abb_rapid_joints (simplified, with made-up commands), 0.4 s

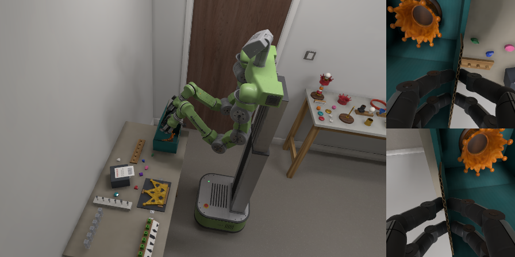R joints -17 -17 46 98 135 117 69, 530 -90 1031, 54 5 -84, 4 100 8, 0, tips 19 -13 146, 18 2 144, -18 6 146, -18 -8 146. L joints -18 -9 31 108 130 123 66, 528 88 1030, 54 -4 -84, -5 100 -8, 0, tips 19 14 145, 18 -1 143, -18 -5 145, -18 9 146. Torso joints 791. Base. Camera 276 1361 2294, 4 -72 -69, -99 -14 9
T_ROB_R: MoveAbsJ [-16.7,-17.3,46.4,98.1,134.8,116.9,68.7], v10, fine, tool0;
T_ROB_R: g_MoveTo 0.0;
T_ROB_R: Set_thumb [18.5,-13.0,145.8];
T_ROB_R: Set_index [18.4,2.0,143.9];
T_ROB_R: Set_middle [-18.4,5.6,145.9];
T_ROB_R: Set_ring [-18.4,-8.5,146.0];
T_ROB_L: MoveAbsJ [-17.7,-8.6,31.5,107.9,130.3,122.6,66.2], v10, fine, tool0;
T_ROB_L: g_MoveTo 0.0;
T_ROB_L: Set_thumb [18.6,13.8,145.4];
T_ROB_L: Set_index [18.4,-1.4,143.4];
T_ROB_L: Set_middle [-18.4,-4.7,145.4];
T_ROB_L: Set_ring [-18.4,9.3,145.9];
Set_torso [791.5];
Set_base [0.0,0.0,0.0];

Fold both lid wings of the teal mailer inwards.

T_ROB_R: MoveAbsJ [-22.9,-30.1,27.9,115.4,142.2,74.6,95.5], v200, fine, tool0;
T_ROB_R: Set_thumb [18.5,-6.0,143.1];
T_ROB_R: Set_index [18.4,-3.9,141.1];
T_ROB_R: Set_middle [-18.4,-7.4,139.9];
T_ROB_R: Set_ring [-18.4,5.0,140.0];
T_ROB_L: MoveAbsJ [-23.9,-22.3,14.6,123.1,140.5,77.8,95.1], v200, fine, tool0;
T_ROB_L: Set_thumb [18.6,8.4,143.1];
T_ROB_L: Set_index [18.4,3.9,140.8];
T_ROB_L: Set_middle [-18.4,6.2,139.4];
T_ROB_L: Set_ring [-18.4,-3.5,140.9];
Set_base [0.0,-0.1,0.0];
